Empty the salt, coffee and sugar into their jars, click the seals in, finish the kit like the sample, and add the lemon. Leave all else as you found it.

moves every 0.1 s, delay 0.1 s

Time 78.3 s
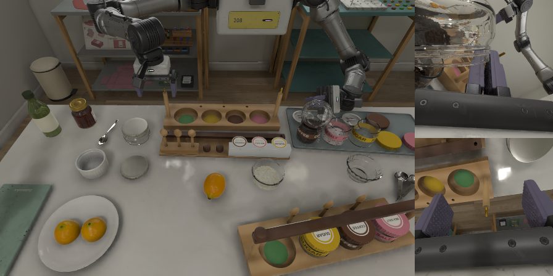C547 R457613402500600500400500500094e409579466 L582627409408481466491425566005e663644496

Le517479491
Le514480491
Le511483492
hold
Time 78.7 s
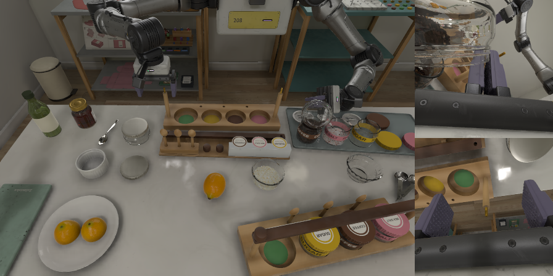C547 R457613402500600500400500500094e409579466 L582627409408481466491425565005e671635492

hold
L500500500
hold
hold
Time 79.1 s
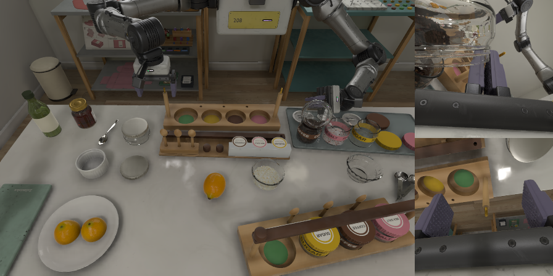C547 R457613402500600500400500500094e409579466 L582627409408481466491425565005e672633491

hold
hold
L500498501498500501500
L501497501496500502500
L501497502495500502500e493510505
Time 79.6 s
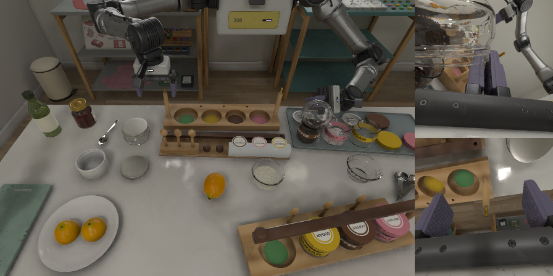C547 R457613402500600500400500500094e409579466 L582627409408480466492425566005e672634491

L501497502494500501500
L501497502494500501500e493511505
L501495502495500502500
L500495501495500502500e492511504
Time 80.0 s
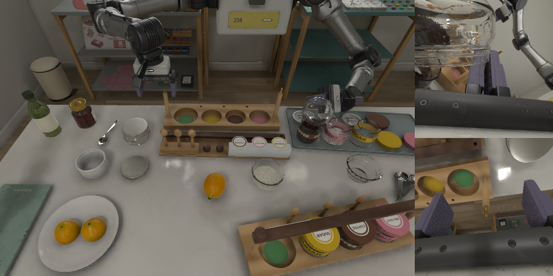C547 R457613402500600500400500500094e409579466 L583626410409475468493431572005e669637493

L500495501494500502500e491511504
L500496501494500501500e490511503
L500495501495500501500e491510503
L500495500495500502500e490509502
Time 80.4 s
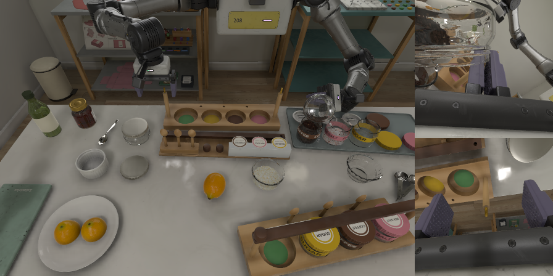C547 R457613402500600500400500500094e409579466 L583624410409471470495436577005e666642495

L500496500494500502500e490509502
L499496500494500502500e490510501
L500495500495500502500e489510501
L500495500495500501500e489510501
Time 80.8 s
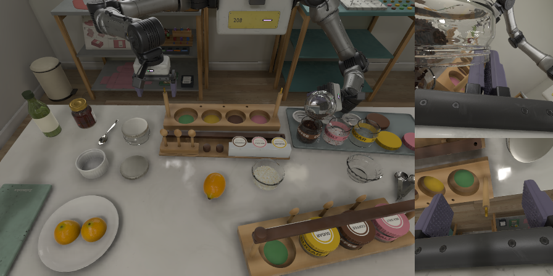C547 R457613402500600500400500500094e409579466 L583622411410466472496443582005e662646496

L500495500494500501500e489509501
L500496500494500502500e488509500
L500495500494500502500e488509500
L500495500494500502500e487509500
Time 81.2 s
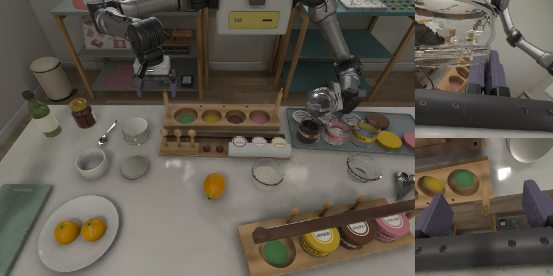C547 R457613402500600500400500500094e409579466 L583620411411462475497449586005e657650496

L499495500494500502500e487509500
L500495499494500502500e487508499
L500496499494500501500e487508499
L500495499494500501500e487508498
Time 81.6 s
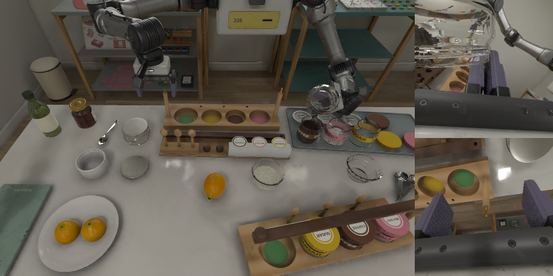C547 R457613402500600500400500500094e409579466 L583618411412458478499457590005e651654496

L499495500494500502500e486508498
L499495500494500502500e488506498
L500496500494500502500e491503497
L500496499494500502500
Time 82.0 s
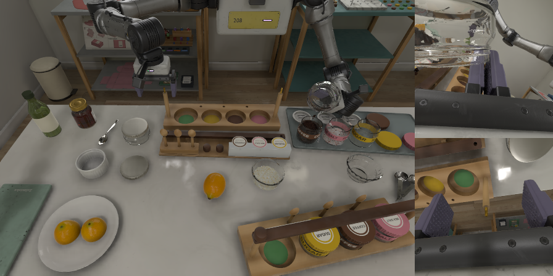C547 R457613402500600500400500500094e409579466 L582616411413454482499465594005e646657495

L500497499494500502500
L500497499494500501500
L499497500495500501500
hold
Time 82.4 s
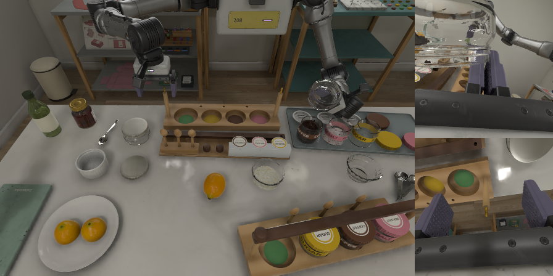C547 R457613402500600500400500500094e409579466 L583615410414451486500473596005e643658493

hold
hold
hold
hold
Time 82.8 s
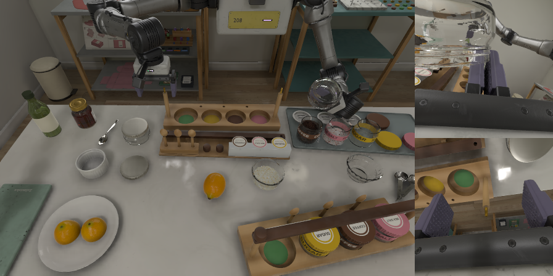C547 R457613402500600500400500500094e409579466 L582615410414450487500475597005e642658493

hold
hold
hold
hold
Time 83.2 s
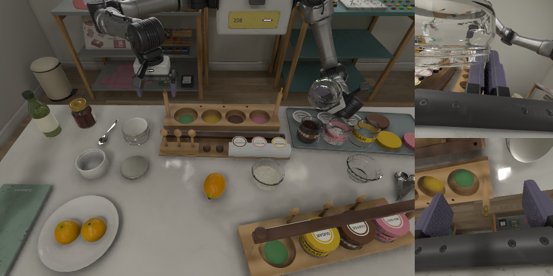C547 R457613402500600500400500500094e409579466 L582615410414450487500475597005e642658493

hold
hold
hold
hold
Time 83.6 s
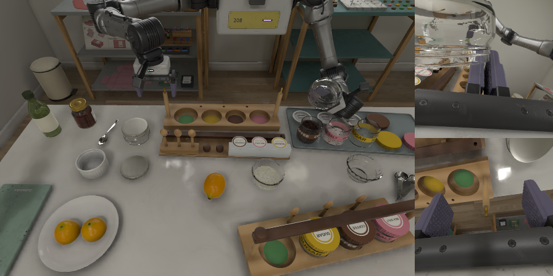C547 R457613402500600500400500500094e409579466 L582615410414450487500475597005e642658493

hold
hold
L500499500503500499500
L500499500507500498500
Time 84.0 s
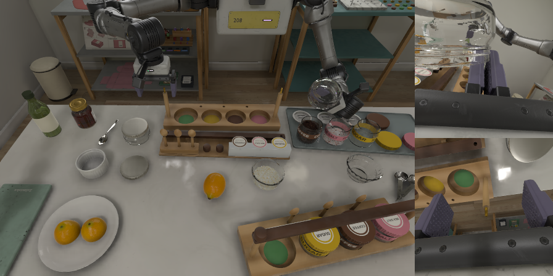C547 R457613402500600500400500500094e409579466 L582615410414450487500475597005e642658493

L501502501513500496500
L500506501518500495500
L500510500523500494500
L499513497526500493500e536477503
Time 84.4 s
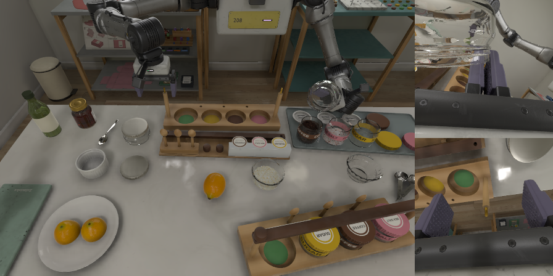C547 R457613402500600500400500500094e409579466 L582616410412458478498457590005e649655496

L499513494527500492500
L499510492526500491500
L497503490526500492500
L496497487527500492500
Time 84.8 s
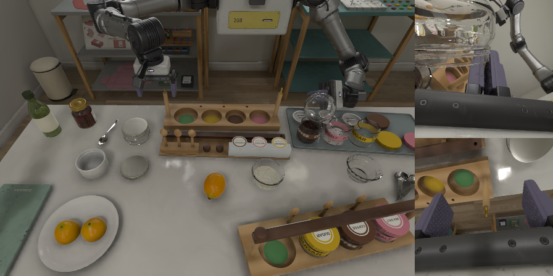C547 R457613402500600500400500500094e409579466 L582621408408480466492426566005e664643494

L496492485527500492500
L497488483527500492500
L496488483527500492500
L496489482528500492500e507444465
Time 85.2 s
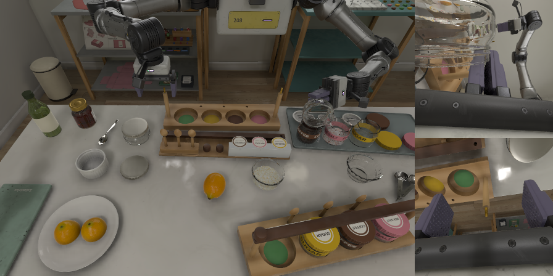C547 R457613402500600500400500500094e409579466 L580619402407505463482407531005e676621481

L496490481528500492500
L495491480527500492500
L494494481527500492500
L494497480528500492500
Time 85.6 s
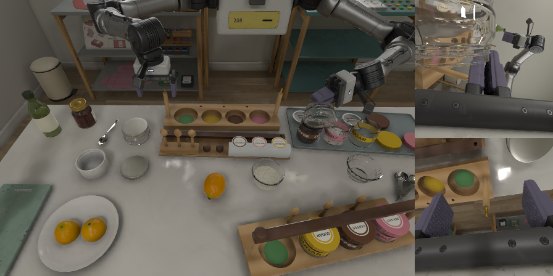C547 R457613402500600500400500500094e409579466 L578615394410531470471405491005e676601467

L494498479527500492500
L494499478526499493500
L496502477526496494500
L499506474525493494500
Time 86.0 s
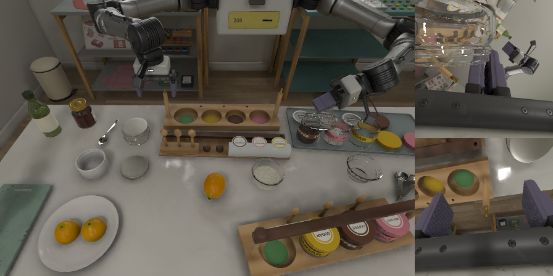C547 R457613402500600500400500500094e409579466 L576614385414550487461420454005e667593454

L502512471522488496500e479490481
L505517469521484497500
L508521469520482499500
L508524469520480500500
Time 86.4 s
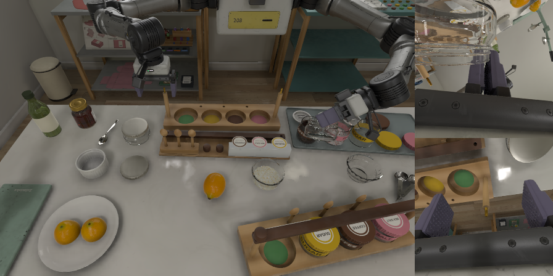C547 R457613402500600500400500500094e409579466 L577619373419558493467445424005e658589445

L508525468520479501500
L509525468519480503500
L509525468519480505500
L508525469518480505500
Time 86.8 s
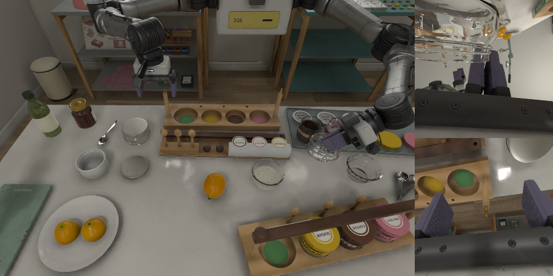C547 R457613402500600500400500500094e409579466 L580629359421559487493471405005e649593440

L507524473516482505500
L506522478513486504500
L504518486508491503500
L502513492504495501500
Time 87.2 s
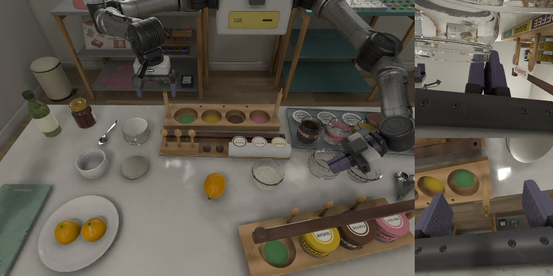C547 R457613402500600500400500500094e409579466 L584640348420557481520495402005e636598435

L501508496502497500500
L500505499501499500500
L500502500
hold
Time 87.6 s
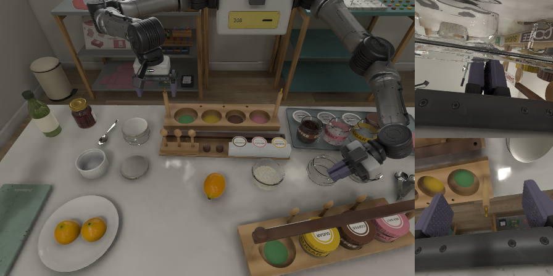C547 R457613402500600500400500500094e409579466 L584644345421557479525499403005e632600434

hold
L500500500500500500521
hold
hold
hold
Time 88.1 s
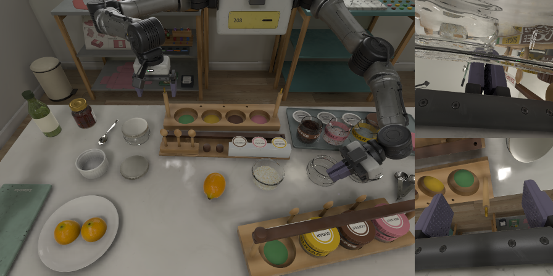C547 R457613402500600500400500500094e409579466 L584644345421557479525499403007e632601434

hold
hold
hold
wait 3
L499495500
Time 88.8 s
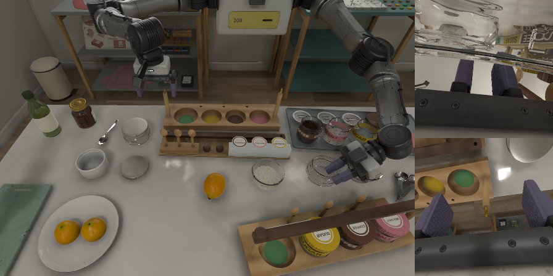C547 R457613402500600500400500500094e409579466 L584644345421557479525500403026e632601434

L497490500501499500500
L488484500502494501500e513490502
L477482500503489502506e516486503
L463485500504483503500e511483500
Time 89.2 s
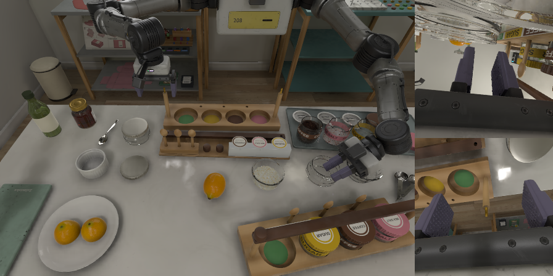C547 R457613402500600500400500500094e409579466 L580639345421557476531502405026e634598435

L453489500506478503500e503482498
L450491501506476503500e495477495
L453492501506478504500e484469490
L465494500505483503500
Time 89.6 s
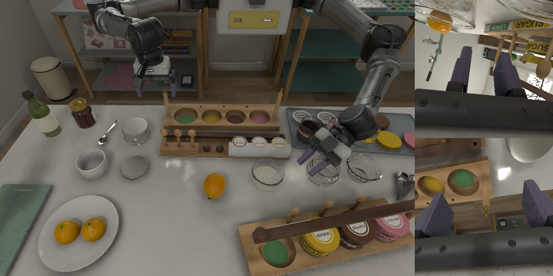C547 R457613402500600500400500500094e409579466 L561635346430556457559511420032e636590433

L478496500503489502500
L490498500501494501500
hold
hold
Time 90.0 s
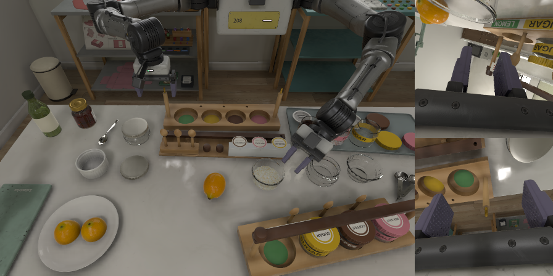C547 R457613402500600500400500500094e409579466 L552633346435556449569515429032e629579430

hold
L496503496
L490509492
L486517489
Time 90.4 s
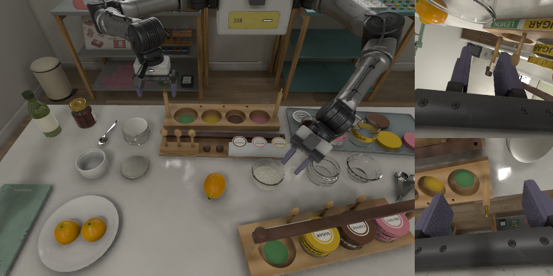C547 R458613402500600500400500500094e409579466 L551634344435556449569516429032e628580430

L485522489
L490524493
L495521498500500500500
L499516500
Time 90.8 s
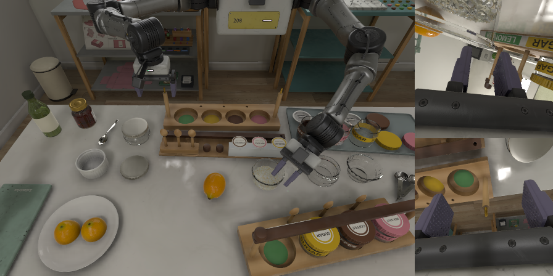C547 R457613402500600500400500500094e409579466 L546643341435557449569516429032e619590429

L499510501
L499505501
hold
hold
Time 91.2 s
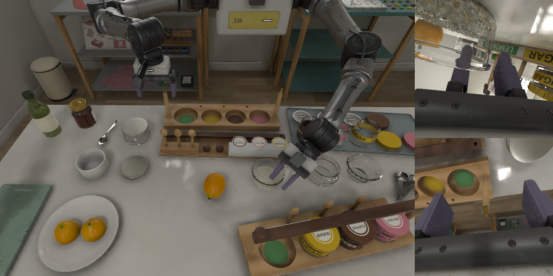C547 R457613402500600500400500500094e409579466 L546647341435557449569516429032e618594429

L500500500500500500468
hold
hold
hold
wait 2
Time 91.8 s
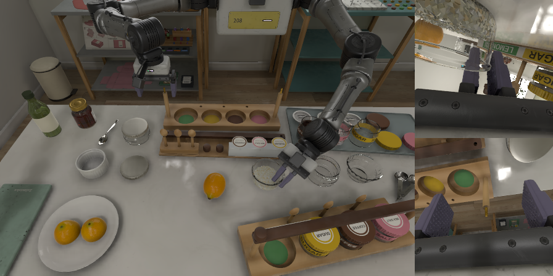C547 R457613402500600500400500500094e409579466 L546647341435557449569516429010e618594429

hold
hold
hold
hold
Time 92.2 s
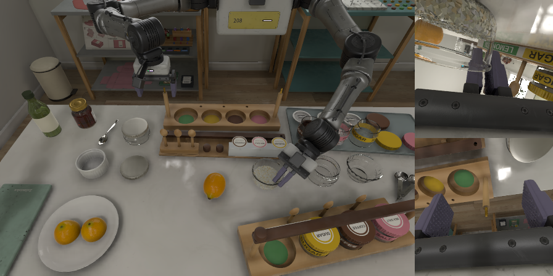C547 R457613402500600500400500500094e409579466 L546647341435557449569516429008e618594429

L501497500
L502493501500501499500
L507487502499502499500
L513482504497504498500
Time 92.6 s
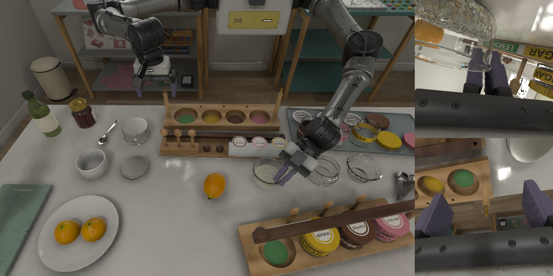C547 R457613402500600500400500500094e409579466 L546646341435557450568515429008e618593429

L522478507495506497500
L528476510495508496500
L533476511494509495500
L535477511493509494500
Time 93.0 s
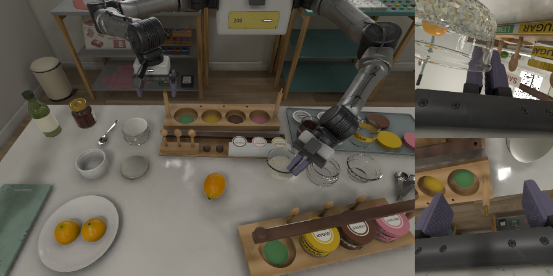C547 R457613402500600500400500500094e409579466 L556636345434557452562506422008e630587431

L536479512492510495500e537491515
L537483513492511495500e536496517
L539487514491511495500e536501519
L539490514491511495500e534505520
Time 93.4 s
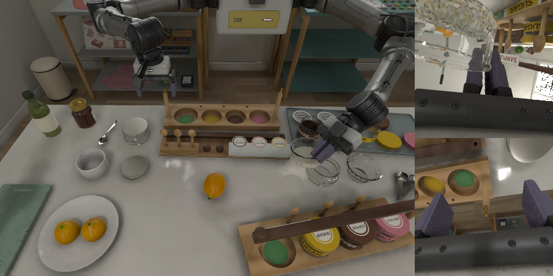C547 R457613402500600500400500500094e409578467 L572628350432557455549491413008e645583437

L540490514490511496500e533507522
L540491514490511497500e531509523
L540491513490511498500e528508523
L540492514490511498500
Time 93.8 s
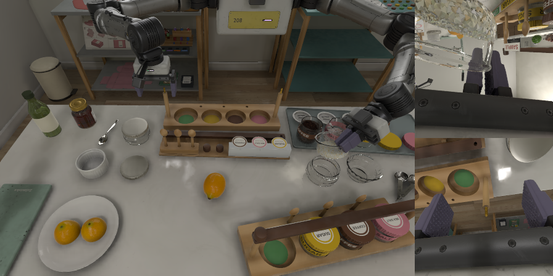C547 R457613402500600500400500500094e409579466 L589624357428555458533474409008e660586446

L540491514490511498500
L540491514489511498500
L539491513489511498500
L539491514490511498500
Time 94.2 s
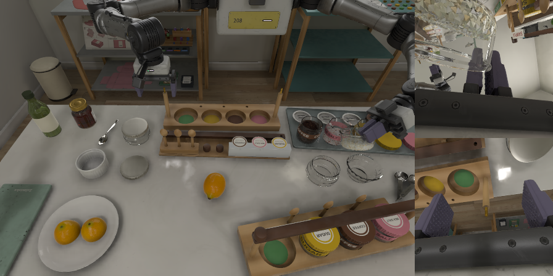C547 R457613402500600500400500500094e409579466 L607620363423551462517459410008e670589456

L538492514489511498500
L535493514489510498500e513501516
L528495515488508499500e514499519
L520497515487505499500
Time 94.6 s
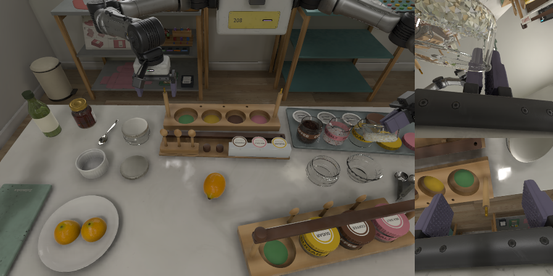C547 R457613402500600500400500500094e409579466 L623617369419547466503444417008e677591464

L511499515487503500500
L505499514487502500500
L501499512487501500500
L501498509489500500500
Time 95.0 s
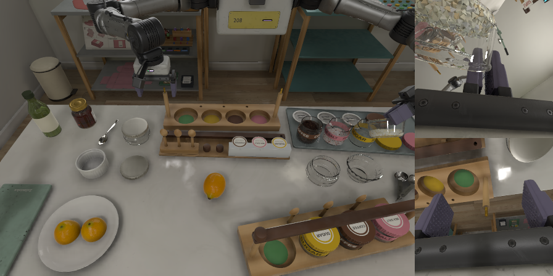C547 R457613402500600500400500500094e409579466 L627617376418541460499429430008e682592473

L501499506492500500500
L500499503495500500500
L499499502
hold
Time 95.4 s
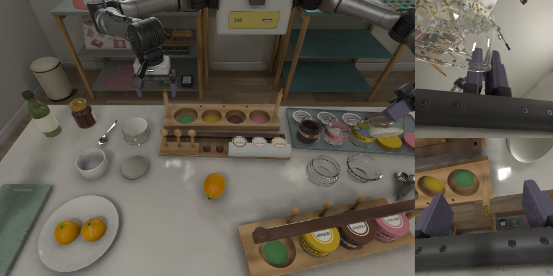C547 R457613402500600500400500500094e409579466 L627616378418536456499422438008e684594478

L501500500
hold
hold
L500500500499500500500
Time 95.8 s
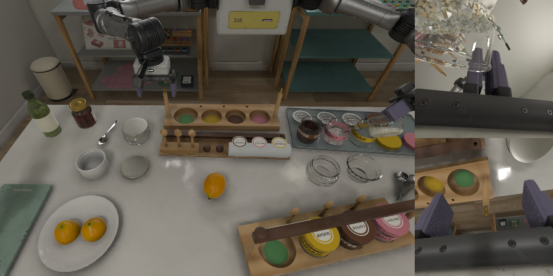C547 R457613402500600500400500500094e409579466 L627616378418536456499422438008e685594478

hold
hold
hold
L500499499
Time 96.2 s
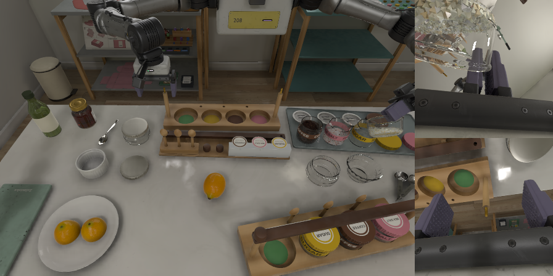C547 R457613402500600500400500500094e409579466 L627616379418536456499421438008e685594478

hold
hold
hold
hold
